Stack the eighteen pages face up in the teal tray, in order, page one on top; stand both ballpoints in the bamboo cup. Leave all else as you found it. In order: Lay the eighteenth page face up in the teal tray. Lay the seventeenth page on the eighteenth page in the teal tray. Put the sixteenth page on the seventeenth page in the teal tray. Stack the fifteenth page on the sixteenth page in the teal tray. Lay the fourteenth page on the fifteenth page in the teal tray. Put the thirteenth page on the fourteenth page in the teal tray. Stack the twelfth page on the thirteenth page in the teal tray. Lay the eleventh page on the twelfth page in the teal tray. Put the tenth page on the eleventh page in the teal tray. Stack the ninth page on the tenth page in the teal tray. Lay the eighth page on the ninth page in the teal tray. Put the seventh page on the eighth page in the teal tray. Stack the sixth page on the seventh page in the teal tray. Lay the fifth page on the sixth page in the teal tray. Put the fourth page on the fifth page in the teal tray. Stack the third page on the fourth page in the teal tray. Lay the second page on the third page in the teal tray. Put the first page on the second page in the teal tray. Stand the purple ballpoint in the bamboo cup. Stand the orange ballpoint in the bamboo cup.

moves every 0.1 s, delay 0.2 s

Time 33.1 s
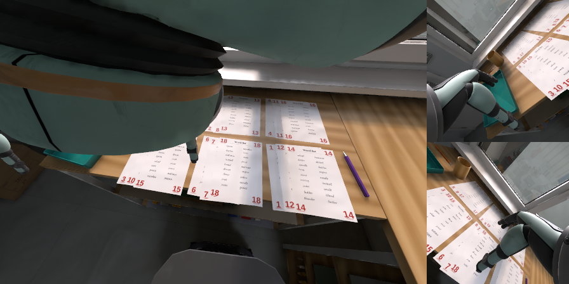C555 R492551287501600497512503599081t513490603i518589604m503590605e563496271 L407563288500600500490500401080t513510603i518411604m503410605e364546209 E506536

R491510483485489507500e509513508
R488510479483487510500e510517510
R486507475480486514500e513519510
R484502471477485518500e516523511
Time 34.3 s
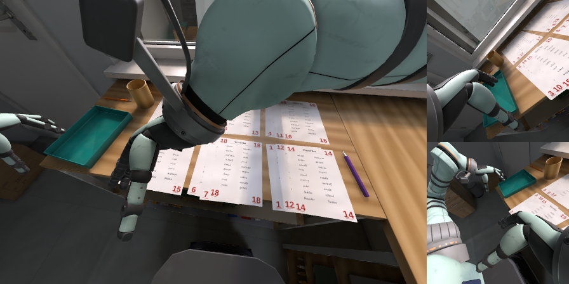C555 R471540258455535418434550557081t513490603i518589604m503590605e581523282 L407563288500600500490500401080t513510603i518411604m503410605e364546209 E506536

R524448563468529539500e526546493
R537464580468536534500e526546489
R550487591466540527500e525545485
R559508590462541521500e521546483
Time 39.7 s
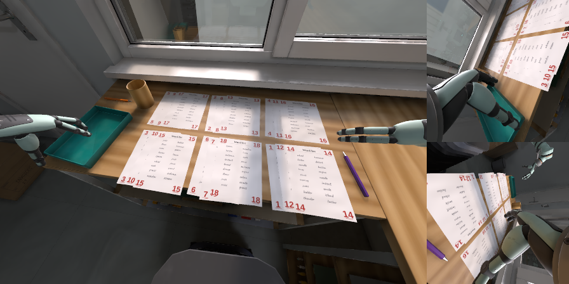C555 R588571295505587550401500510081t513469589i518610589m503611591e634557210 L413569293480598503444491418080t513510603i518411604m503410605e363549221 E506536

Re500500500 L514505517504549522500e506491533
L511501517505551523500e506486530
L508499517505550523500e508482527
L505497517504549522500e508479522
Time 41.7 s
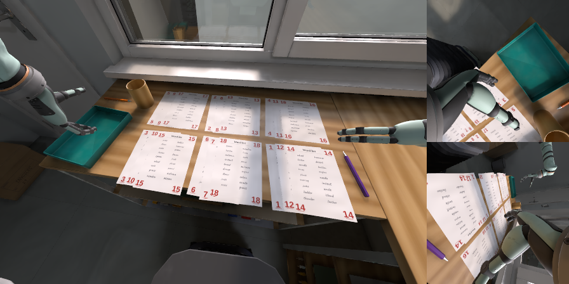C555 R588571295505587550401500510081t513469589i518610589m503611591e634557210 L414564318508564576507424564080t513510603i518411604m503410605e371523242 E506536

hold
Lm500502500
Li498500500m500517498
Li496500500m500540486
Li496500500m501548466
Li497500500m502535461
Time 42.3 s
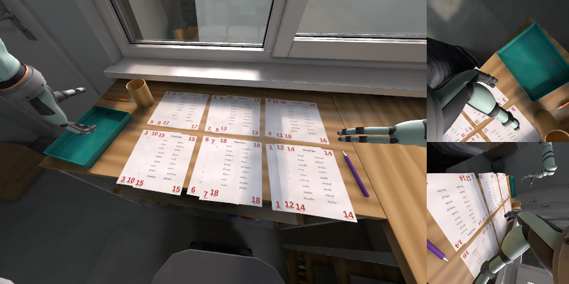C555 R588571295505587550401500510081t513469589i518610589m503611591e634557210 L414564318508564576507424564080t513510603i517411604m503420605e371523242 E506536

Lm502515471
hold
Lm500501495
Lm500500498
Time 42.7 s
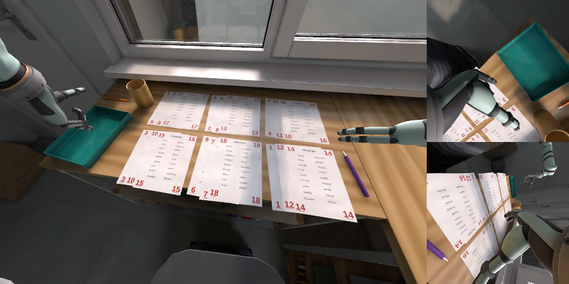C555 R588571295505587550401500510081t513469589i518610589m503611591e634557210 L414564318508564576507424564061t513510603i513411604m505463565e371523242 E506536

R500494498e500493500 L500494498e500499501
R500486497e500483498 L500486497501500500500e499495501
R500481497501500500500e499477497 L499481497e498495503
R499485498e499479498 L499486498e497500507
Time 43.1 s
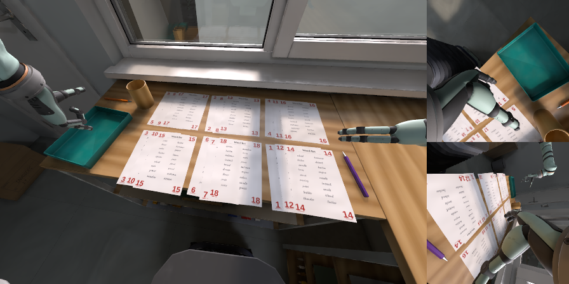C555 R588571295505587550401500510081t513469589i518610589m503611591e634557210 L414563318508564576507423564061t513511603i513411604m505463562e371523242 E506536

R499495500499500500500 L499495500e498507509
L500502501499500500500e499509507
hold
hold
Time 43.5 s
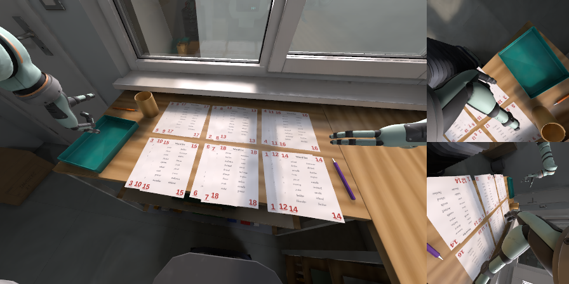C553 R588575300505587550401500510081t513469589i518610589m503611591e634558214 L415568323508564576507423564061t513511603i513411604m505463562e371531249 E506536

hold
R500498497
B494501497
B482503492
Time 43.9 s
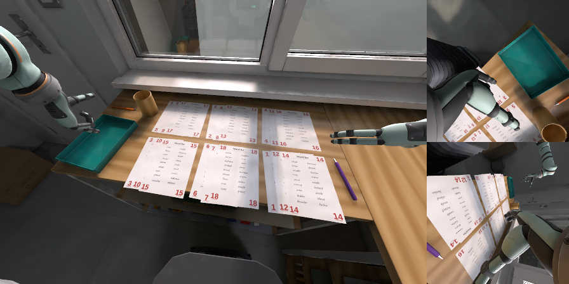C553 R588574300505587550401500510081t513469589i518610589m503611591e634557213 L415567323508565576507424564061t513511603i513411604m505463562e371530249 E506536

B468505486
L498495493 B456506481
B447508477
B443509475
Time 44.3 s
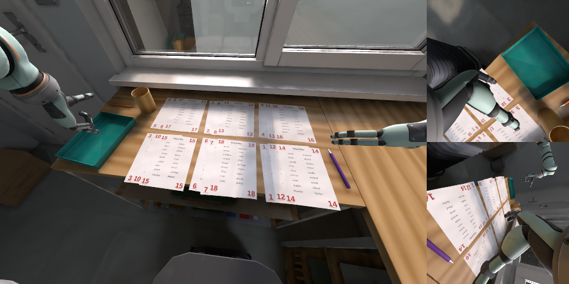C553 R588574299505587549401500510081t513469589i518610589m503611591e634557214 L415567322508565576507424564061t513511603i513411604m505463562e371529247 E506536

B445509475
B450508477
B459506482
B472504488
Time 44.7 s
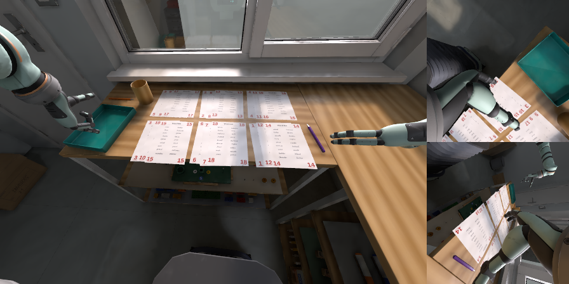C553 R588574300505587550401500510081t513469589i518610589m503611591e634557218 L415567323508564576507423564061t513511603i513411604m505463562e371531251 E506536

B486502494
hold
hold
hold
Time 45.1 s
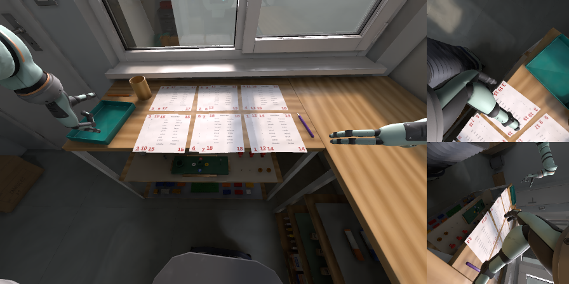C553 R588574301505587550401500510081t513469589i518610589m503611591e634557216 L415567324508564576507423564061t513511603i513411604m505463562e371532251 E506536

hold
hold
hold
hold
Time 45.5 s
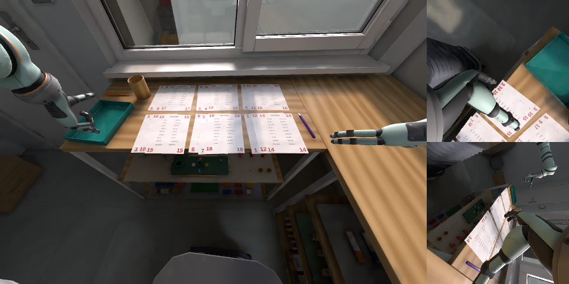C553 R588574300505587550401500510081t513469589i518610589m503611591e634557213 L415567323508565576507424564061t513511603i513411604m505463562e371530249 E506536

hold
hold
R502509487504500500500 L521505496501500500500t500499500i500501500
R505518476508500499500 L543512494502499500500t500494501i500506501
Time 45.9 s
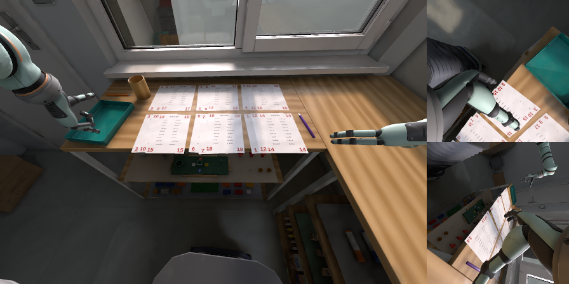C553 R588574300505587549401500510081t513469589i518610589m503611591e634557213 L415567323508565576507424564061t513511603i513411604m505463562e371531249 E506536

R506515480507500499500 L551515494503499500500t500488501i500511501
R503507489 L551515494t500485501i500515501
R501502495501500500500 L550515495502500499500t500487500i500514500
L550515495503499499500t500488500i500513500
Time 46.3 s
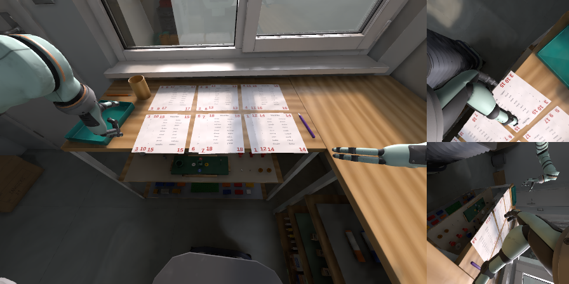C553 R590580293506582557401500510081t513469589i518610589m503611591e632568205 L432573321507562578507422562048t513502604i513420605m505463562e374539261 E506536

R499499499 L550515494t500487500i500512500
L550514494502499499500t500487500i500512500
L550514494503499499500t500490500i500510500
L550514494t500492500i500505500
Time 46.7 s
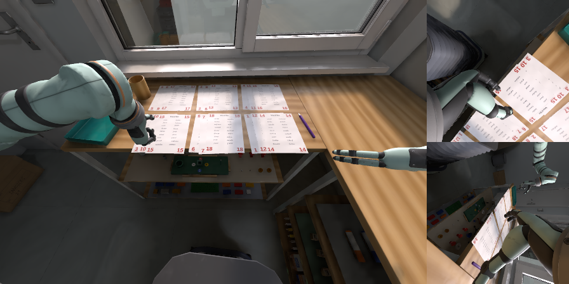C553 R590581292506582557401500510081t513469589i518610589m503611591e632570203 L455580319506559580505420559025t513487605i513436605m505463562e386547278 E506536

L549514494502500499500t500497500i500504500
L549515494503500499500t500497500e548515524
L549515494502499499500t500495499i500507499e550516520
L549514494502499499500t500498500i499500500e550514515
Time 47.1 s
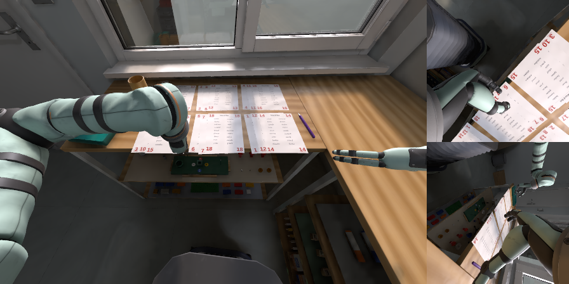C553 R590581292506582557401500510081t513469589i518610589m503611591e631570203 L477587317505556583505417556013t513479605i513444605m505463562e405552293 E506536

L549514494502499499500e550513511
L549515494502500499500e550514507
L547515495502500499500i500499500e548516502
L546515496502499499500
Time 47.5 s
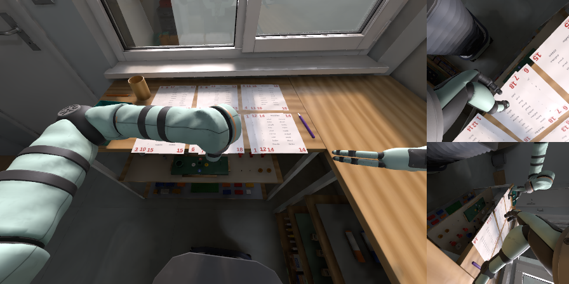C553 R590581292506582557401500510081t513469589i518610589m503611591e631570203 L500594315504553585504415553010t513476605i513445605m505463562e428556300 E506536

L538518498502499499500
L528522501
L516523505
L505523508
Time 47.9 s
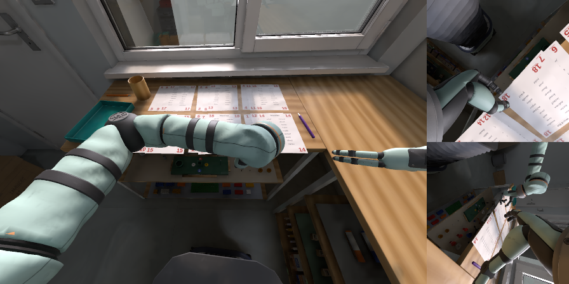C553 R590581293506582557401500510081t513469589i518610589m503611591e631570203 L518602314503550586503414550010t513477605i513445605m505463562e448562300 E506536

L500517506501501499500
L499508503
L499502501500500499500
hold
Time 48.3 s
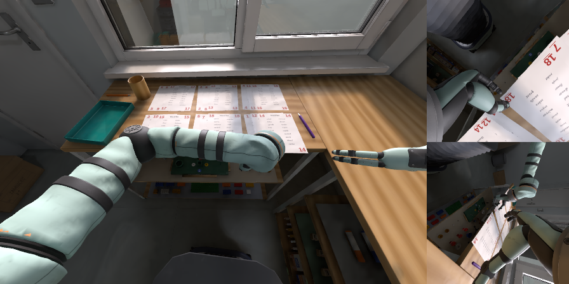C553 R590581292506582557401500510081t513469589i518610589m503611591e631570203 L522611316504550587503413550010t513477605i513445605m505463562e452570298 E506536

hold
hold
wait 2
R498498499 L498497498
hold
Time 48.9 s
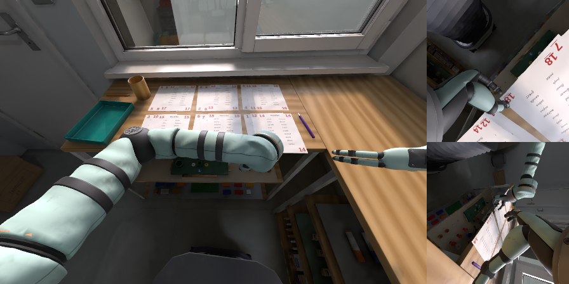C553 R590581293506582557401500510081t513469589i518610589m503611591e631570203 L522611317504550587502413550010t513477605i513445605m505463562e452571297 E506536

hold
hold
L500502508t500494500i500504500
L501506516
L500502511i500504500
